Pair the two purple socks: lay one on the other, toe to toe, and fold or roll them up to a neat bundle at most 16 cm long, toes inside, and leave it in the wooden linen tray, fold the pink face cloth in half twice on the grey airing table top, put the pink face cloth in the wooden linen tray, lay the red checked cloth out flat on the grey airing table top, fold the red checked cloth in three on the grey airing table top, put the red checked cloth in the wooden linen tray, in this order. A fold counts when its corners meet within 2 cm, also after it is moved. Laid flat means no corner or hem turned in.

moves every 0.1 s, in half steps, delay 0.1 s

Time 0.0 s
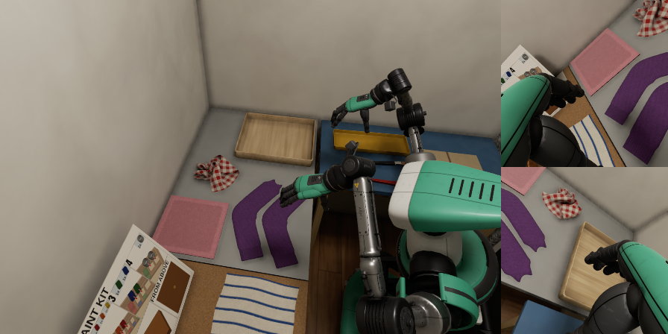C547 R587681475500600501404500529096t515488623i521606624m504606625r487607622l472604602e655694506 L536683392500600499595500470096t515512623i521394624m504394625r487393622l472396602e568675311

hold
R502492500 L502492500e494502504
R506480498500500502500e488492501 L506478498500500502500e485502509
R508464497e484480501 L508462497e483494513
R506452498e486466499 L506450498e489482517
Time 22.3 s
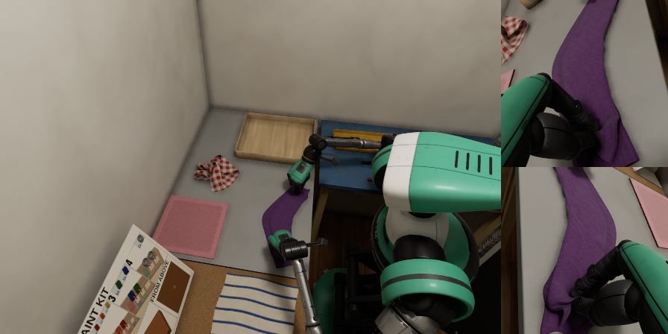C547 R548757463500600499431500428000t514539625i523550625m506550625r490543556l478541551e643724495 L528759395501600500523499403000t514462625i524453625m506448626r490457556l478458551e552733293

hold
L500502500
hold
R500500502t505531485i497488494m499488492r500500501 L500502498t505468485i496511495m499513492r500500501l500501501
R502500504t503509495i501508501m500504498r500499502l501498502 L502502496t503490495i500494501m500497498r500500503l500500503
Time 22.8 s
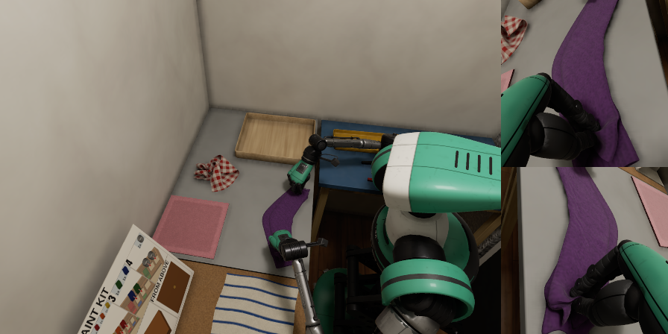C547 R548757464501600500431501428000t514539625i523550625m506551625r490543556l478541551e643724495 L527759394501600499523499403000t514462625i524453625m506448626r490457556l478458551e552733294

R504500504t501485499i501519501m500519500r500499505l500499505 L502502494t502515500i502477502m501484500r500502507l501502506
R504500504t500477500i501522501m499522500r500498508l501498507 L502502494t502523500i501475501m502480500r500502508l501502507
R504500504t500473501i499518499m499522500 L502500494t501527500i499475498m502478500
R504500506t500486500i499512499m500511500r500499504l501499504 L502500494t500518499i497481497m501485500r500501503l501501503
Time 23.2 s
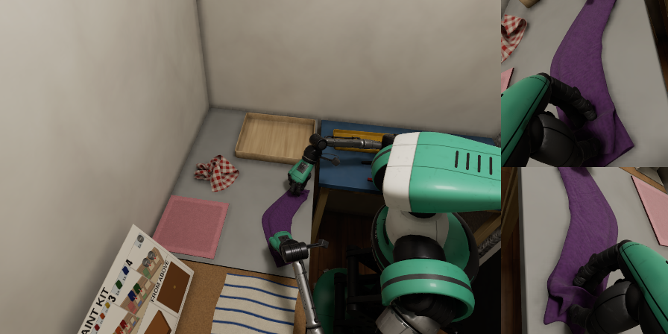C547 R548757464501600500431501428029t515525624i525568626m506570625r490541563l479539557e644724495 L528759393501600499523499403027t515475625i525433626m505433625r490459564l479460558e553733292

R504500506t500496500i499506499m500504500r500500502 L502500494t500507499i497486497l500500501
R504500504l500500501 L502500494t500499500i499496500m500498501r500500501
R504500504r500500501 L502500494i501504502
R504500504 L502500494t500497501i502506502m500501501
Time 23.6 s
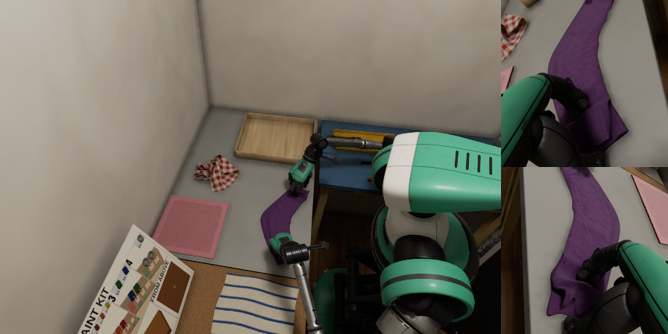C547 R549757465501600500431501428045t515517624i523577625m506577625r490541566l479539560e645724494 L528759392500600499523499403050t515485624i522418624m506422625r490460566l478461559e554733291

R504500506 L502500494i501505501m500502500
R504500506 L502502494
R504502504 L502502494i500502500
R504502504 L502500494i500502500
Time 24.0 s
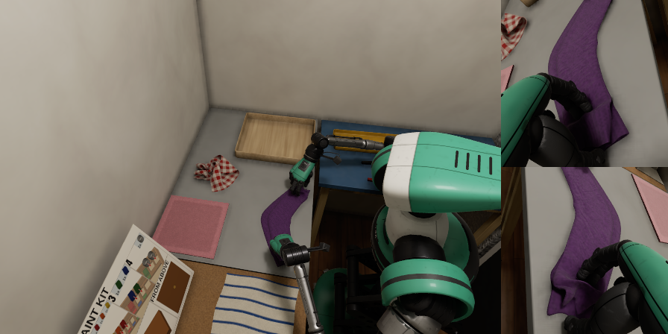C547 R550758467501600500431500428045t515517624i523577625m506577625r490541566l479539560e646725493 L528759391500600500523499403045t515483625i524423625m506424625r490460566l478461559e554732290

R504500504 L502502494
R506500506m500499500 L502502494
R504488502 L499486492
R498470498t500499500i500501500m500500501 L499462490
